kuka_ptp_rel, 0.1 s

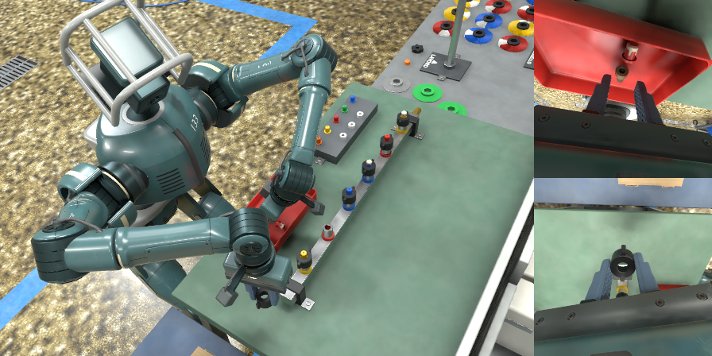R joints 134 32 -123 84 -54 88 -64, 494 -197 155, 0 0 -100, -97 -25 0, 31. L joints 120 16 -118 99 -36 80 -116, 329 34 43, -47 0 -88, 1 -100 -1, 34. Torso joints 246. Base. Camera 828 -512 986, -44 50 -74, 82 56 -11

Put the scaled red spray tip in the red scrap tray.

R: GRIP(0.0)
